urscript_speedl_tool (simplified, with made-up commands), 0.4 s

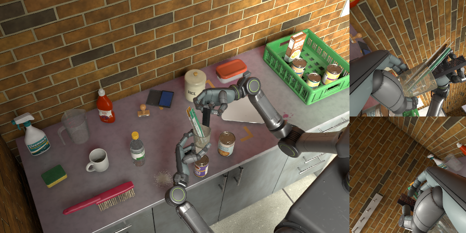R 108 1083 864, -35 -5 -93, -94 0 35, 13, tips 20 34 128, 21 75 129, 7 54 74, -12 51 66, -26 50 60. L 101 1232 846, 80 -26 54, 56 0 -83, 58, tips 17 -22 148, 28 -103 151, 7 -93 150, -12 -51 67, -26 -50 60. Camera 1492, -1 79 62, 100 1 0

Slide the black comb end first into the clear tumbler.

right: speedl(in_tool([-0.089, 0.000, -0.005, 0.00, 0.00, 0.00]), a=5)
right: rq_move(255)
right: set_thumb([0.000, 0.000, 0.000])
right: set_index([0.000, 0.000, 0.000])
right: set_middle([0.000, 0.000, 0.000])
right: set_ring([0.000, 0.000, 0.000])
right: set_little([0.000, 0.000, 0.000])
left: speedl(in_tool([0.000, 0.000, 0.001, 0.00, 0.00, 0.00]), a=5)
left: rq_move(157)
left: set_thumb([0.000, 0.000, 0.000])
left: set_index([0.000, 0.000, 0.000])
left: set_middle([0.000, 0.002, -0.002])
left: set_ring([0.000, 0.000, 0.000])
left: set_little([0.000, 0.000, 0.000])
